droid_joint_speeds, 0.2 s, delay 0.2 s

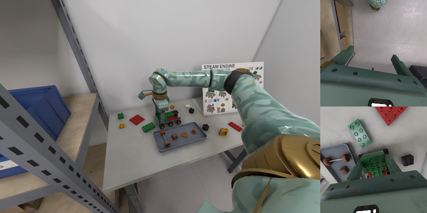R joints 113 63 -99 103 -120 104 -61, 527 -345 50, 0 0 -100, 93 -38 0, 62. L joints 75 140 -54 139 147 -99 94, 223 465 151, 0 -1 -100, -86 50 0, 110. Torso joints 181. Base. Head -42 36. Camera 203 -57 429, 60 -54 -59, -67 -74 0

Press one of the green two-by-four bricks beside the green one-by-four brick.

[0.06, 0.01, 0.01, 0.01, 0.00, 0.07, -0.03, 0.52, 0.01, 0.01, -0.01, 0.00, 0.00, 0.00, -0.01, 0.00, 0.000, 0.000, 0.000, 0.00, 0.00, 0.00]
